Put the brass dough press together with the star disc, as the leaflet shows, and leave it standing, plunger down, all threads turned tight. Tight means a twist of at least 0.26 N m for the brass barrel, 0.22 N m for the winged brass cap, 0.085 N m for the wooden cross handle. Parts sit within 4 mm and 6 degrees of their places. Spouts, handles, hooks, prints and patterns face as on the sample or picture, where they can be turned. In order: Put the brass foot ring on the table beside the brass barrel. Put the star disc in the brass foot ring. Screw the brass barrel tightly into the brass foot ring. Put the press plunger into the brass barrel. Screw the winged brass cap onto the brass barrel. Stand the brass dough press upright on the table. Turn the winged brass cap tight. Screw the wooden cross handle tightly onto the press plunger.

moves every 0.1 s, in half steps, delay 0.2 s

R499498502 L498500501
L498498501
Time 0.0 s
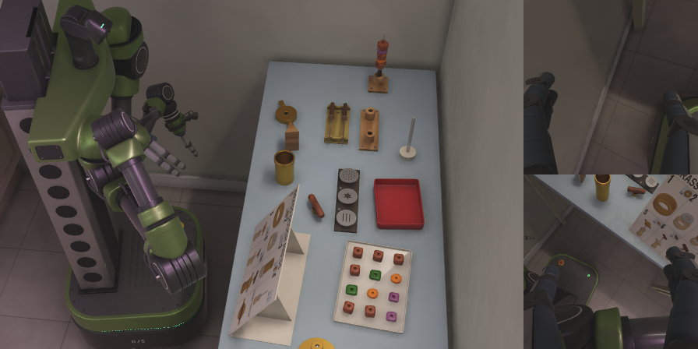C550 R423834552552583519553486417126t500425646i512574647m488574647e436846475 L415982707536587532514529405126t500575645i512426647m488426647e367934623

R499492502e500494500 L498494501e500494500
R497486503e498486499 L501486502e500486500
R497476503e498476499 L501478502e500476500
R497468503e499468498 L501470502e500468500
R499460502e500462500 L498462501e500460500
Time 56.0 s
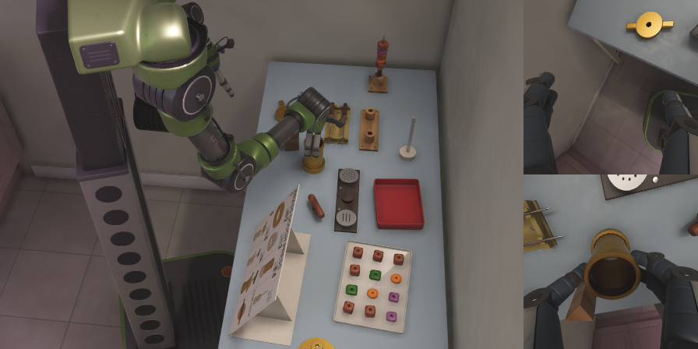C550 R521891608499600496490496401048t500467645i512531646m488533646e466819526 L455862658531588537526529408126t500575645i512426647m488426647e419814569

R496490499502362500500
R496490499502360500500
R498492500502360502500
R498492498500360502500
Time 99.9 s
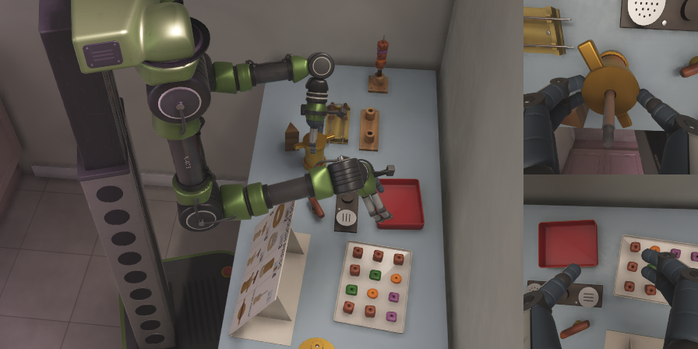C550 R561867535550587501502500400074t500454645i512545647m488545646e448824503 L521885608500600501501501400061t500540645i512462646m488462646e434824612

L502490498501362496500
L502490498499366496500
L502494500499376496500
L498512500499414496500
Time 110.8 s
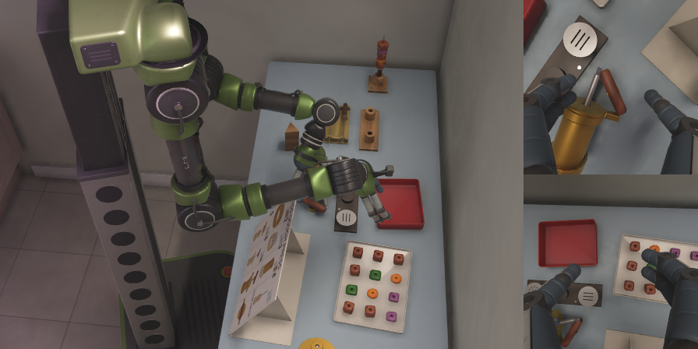C550 R560867535550587501502500400074t500454645i512545647m488545646e448824503 L520893566516593466410500457083t500551645i512451646m488450647e444822607

hold
hold
hold
L500492502508502499500
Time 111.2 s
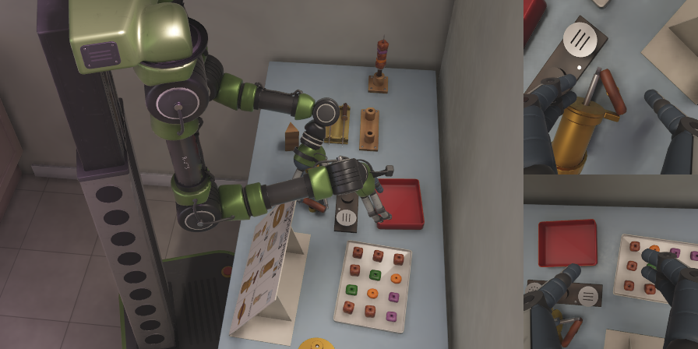C550 R560867535550587501502500400074t500454645i512545647m488545646e448824503 L520893566516593466410500457083t500551645i512451646m488450647e444822607

L501486506517504497500
L500478512529506494500
L500478516537506494500
L499480522544506493500
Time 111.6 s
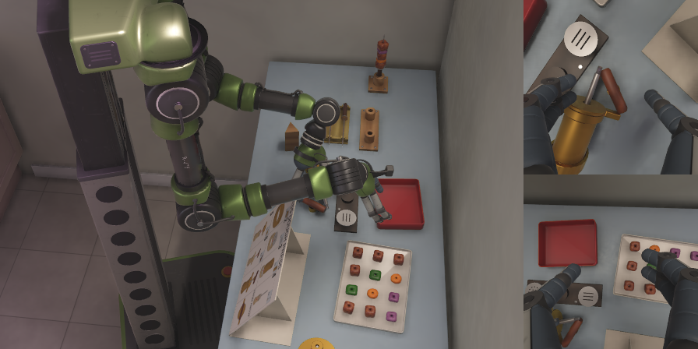C550 R560867535550587501502500400074t500454645i512545647m488545646e448824503 L521891567517595473409505459083t500551645i512451646m488450647e444822607

L498486528548506493500
L497492534548506493500
L494500536548506493500
L494506536548508491500
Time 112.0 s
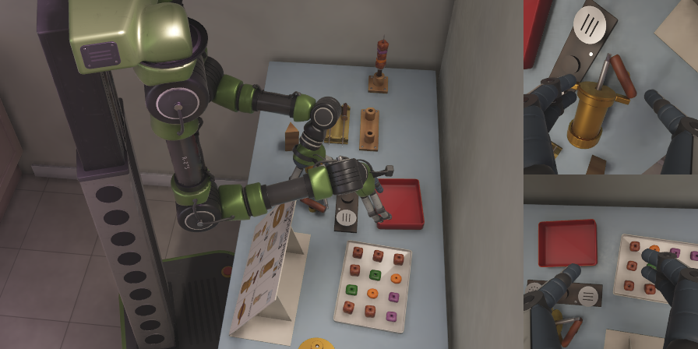C550 R560867535550587501502500400074t500454645i512545647m488545646e448824503 L521889572520598499408519465083t500551645i512451646m488450647e444822605

L495510534548508491500
L495514532546508493500
L497516530544506493500
L498514526535506493500
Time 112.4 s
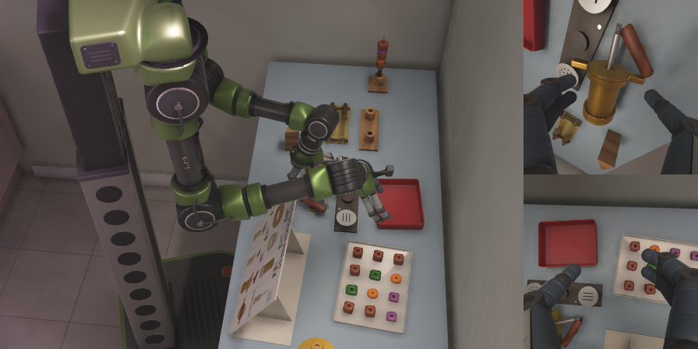C550 R560867535550587501502500400074t500454645i512545647m488545646e448824503 L520891578525594525408531477083t500551645i512451646m488450647e444822603

L499510518527504496500
L498506510514502498500
L497502504
hold
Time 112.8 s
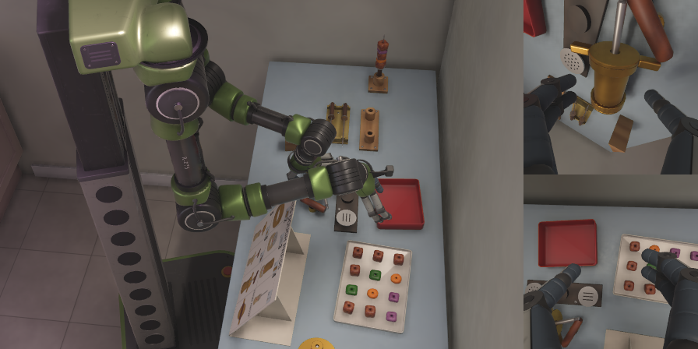C550 R560867535550587501502500400074t500454645i512545647m488545646e448824503 L520892582529587539408537485083t500551645i512451646m488450647e445822601

hold
hold
L498500502
L497502504
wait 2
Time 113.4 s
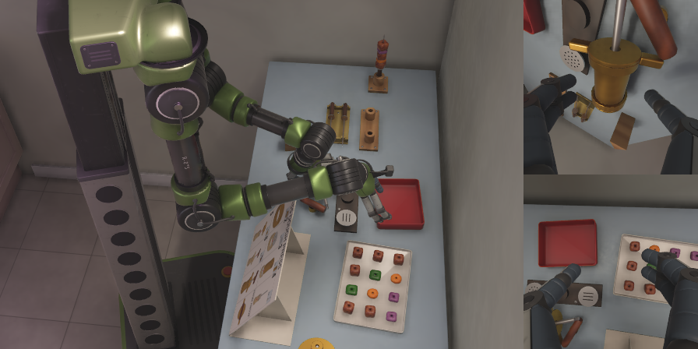C550 R560867535550587501502500400074t500454645i512545647m488545646e448824503 L520893582529587540408537485083t500551645i512451646m488450647e445822601

hold
L502510502508498501500t500495500i500504500m500504500
L505524507514496500500t500494500m500503500
L512540512518494501500t500484500i500512500m500511500
L515546519514494500500t500496500i500503500m500503500
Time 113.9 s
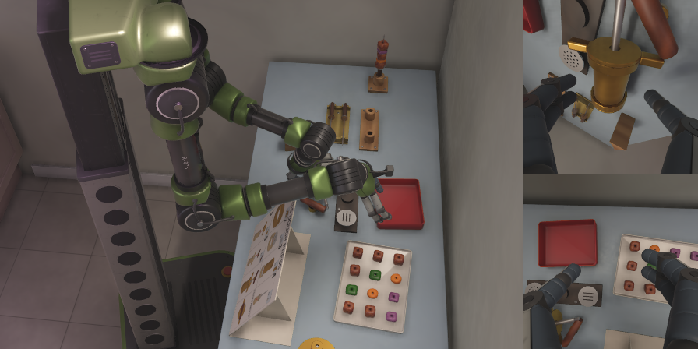C550 R560867535550587501502500400074t500454645i512545647m488545646e448824503 L520894583528586542408537486079t500548645i512453646m488452647e446821600

L515544521510496502500t500503500i500499500
L511536522
L506522515
Lm500499500
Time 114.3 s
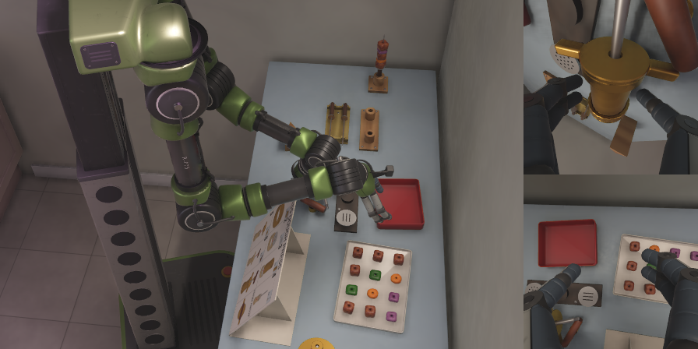C550 R561867534550587501502500400074t500454645i512545647m488545646e448824503 L523901586526582550408538486070t500544645i512457647m488456647e453819597

hold
L498500500
hold
hold
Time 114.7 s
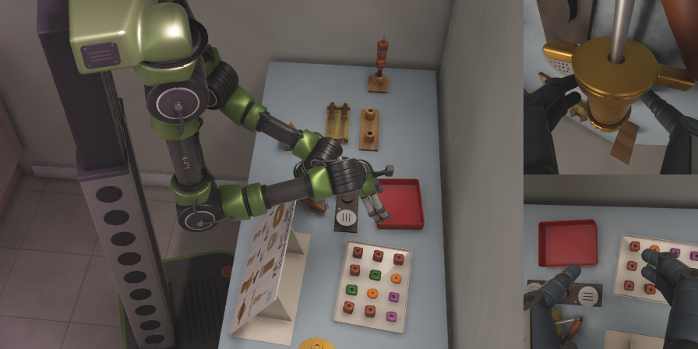C550 R560867535550587501502500400074t500454645i512545647m488545646e448824503 L524904587526582551408538486073t500546645i512456646m488455647e453819597

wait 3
L500498500
hold
hold
L498498502
hold
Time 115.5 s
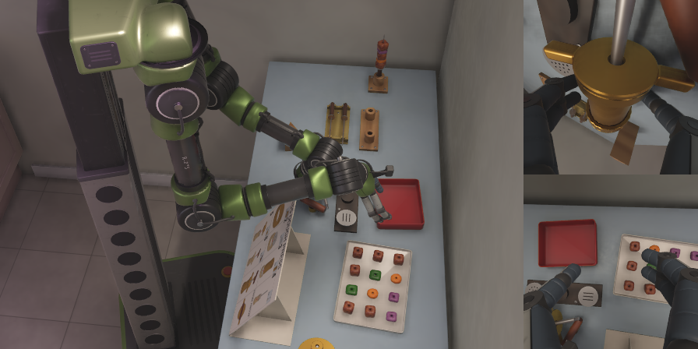C550 R560867535550587501502500400074t500454645i512545647m488545646e448824503 L524904587526582551408538486073t500546645i512456646m488455647e453819597

hold
L498500502498502500500t500491500i500509500m500508500
Lt500487500i500512500m500512500
Lt500488500i500512500m500512500
Lt500488500i500512500m500512500
Lt500499500i500501500m500501500
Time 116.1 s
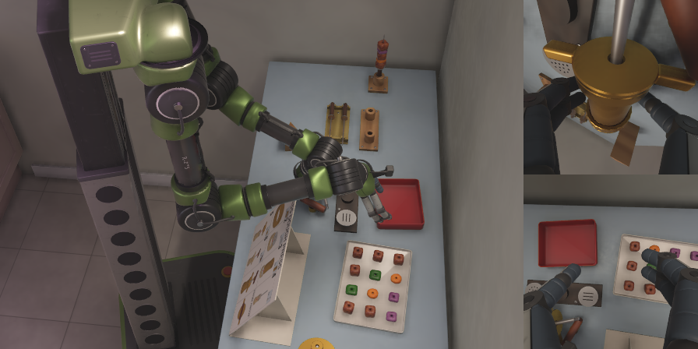C550 R560867535550587501502500400074t500454645i512545647m488545646e448824503 L524904587526583550408537486054t500536645i512465647m488465647e453819597

Lt500487497i500509498m500509498
Lt500474492i500519495m500519495
Lt500465487i500527492m500527492
hold
L498498500t500466487i500528492m500528492
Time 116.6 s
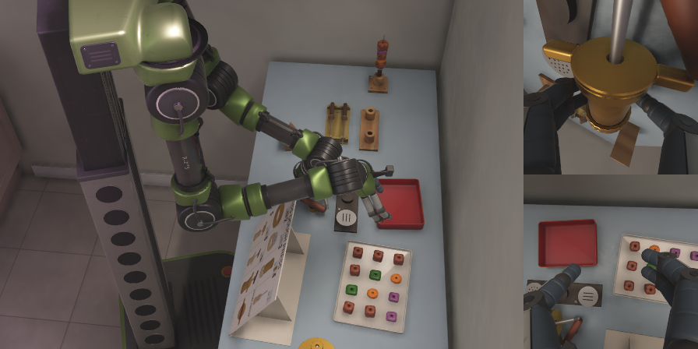C550 R561867535550587501502500400074t500454645i512545647m488545646e448824503 L524904587526583550408537487049t500533645i512466647m488467647e453819598

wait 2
L495486507496498497500
L492474515493496495500
L489464519485490490500
L489458517480486483500
L484450512475484478500
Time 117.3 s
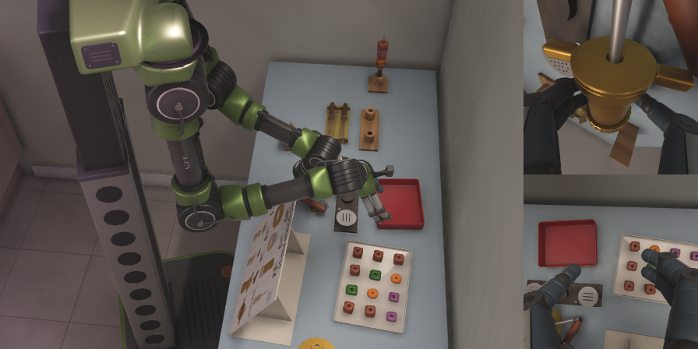C550 R561867535550587501502500400074t500454645i512545647m488545646e448824503 L523902589527584547409539483049t500533645i512467647m488467647e449821600

L482454509473482476500
L481460507471482475500
L481470507471482477500
L481478507469482477500
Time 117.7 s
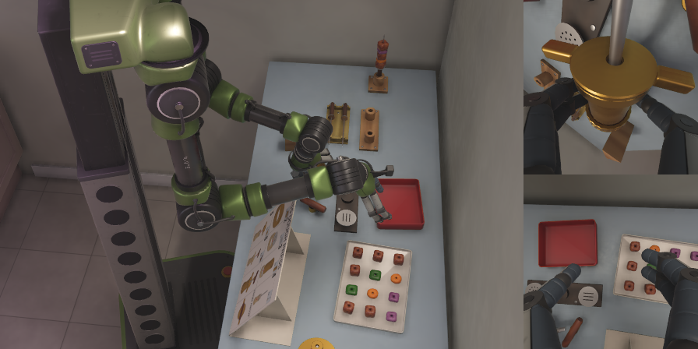C550 R560867535550587501502500400074t500454645i512545647m488545646e448824503 L521896591533586538416545470049t500533645i512467647m488467647e437824607

L481480507469482475500
L479484507471482475500
L477484506471482475500
L477486505471482477500
